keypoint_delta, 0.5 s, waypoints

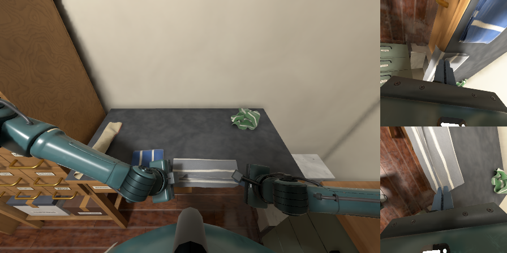R 168 492 273, -22 76 61, 16 -59 79, 2. L -53 491 275, 29 81 51, -17 -48 86, 2. Base. Head 0 42. Camera 1379, 0 67 74, 100 0 0

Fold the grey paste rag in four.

R501499496496514482503488517 L500500497496489519504510481 B500500500
